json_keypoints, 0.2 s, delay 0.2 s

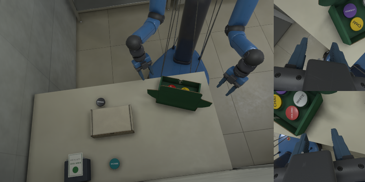R 477 -197 160, 26 35 -90, 68 -73 -9, 50. L 486 215 189, 34 -23 -91, -62 -79 -3, 50. Base. Camera 982 -57 1159, -36 -16 -92, -25 97 -7
{"right": {"points": [446.1, -239.2, 268.3, 453.4, -171.8, 163.2, 500.9, -223.2, 157.0]}, "left": {"points": [445.2, 242.7, 298.8, 463.9, 187.0, 188.5, 507.4, 242.2, 190.4]}, "base": [0.0, 0.0, 0.000]}

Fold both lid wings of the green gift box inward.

{"right": {"points": [527.6, -274.5, 266.9, 508.0, -192.4, 174.6, 575.5, -211.4, 170.2]}, "left": {"points": [529.1, 241.1, 301.4, 512.9, 177.5, 195.0, 580.2, 197.8, 195.8]}, "base": [-0.2, 0.0, 0.000]}
